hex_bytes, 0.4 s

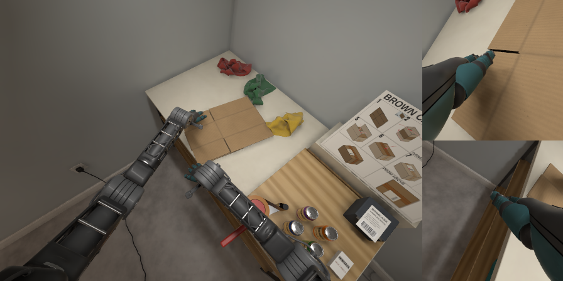R -37 730 167, 18 94 -29, -50 34 79, 30, tips 56 104 74, 27 144 97, 4 154 102, -17 145 98. L -86 767 484, -2 100 -9, -25 -9 -96, 27, tips 55 -104 74, 27 -143 97, 5 -148 109, -17 -145 97. Base. Head 10 62. Camera 1598, 0 88 47, 100 0 0

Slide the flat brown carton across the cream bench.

7977C88047FE80981BB0A8008008008008008008008008008008008007808197CC7E680A7E3B56800800800800800800800800800800800800800800800800800
